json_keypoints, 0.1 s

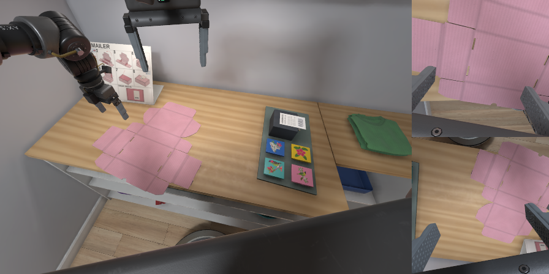R 457 -4 470, 0 0 -100, 0 100 0, 110. L 636 264 198, -4 -6 -100, -55 -83 7, 110. Head -10 53. Camera 123 -13 643, 59 -10 -80, -17 -98 0
{"right": {"points": [457.0, -4.4, 590.0, 457.0, -69.4, 470.0, 457.0, 60.6, 470.0]}, "left": {"points": [640.3, 271.6, 317.2, 599.6, 210.3, 202.4, 671.5, 318.1, 192.8]}, "head": [-0.174, 0.924]}

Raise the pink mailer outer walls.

{"right": {"points": [459.8, -1.7, 575.8, 452.0, -64.7, 455.9, 467.5, 61.3, 455.8]}, "left": {"points": [640.2, 271.6, 317.2, 599.5, 210.1, 202.4, 671.4, 318.0, 192.7]}}
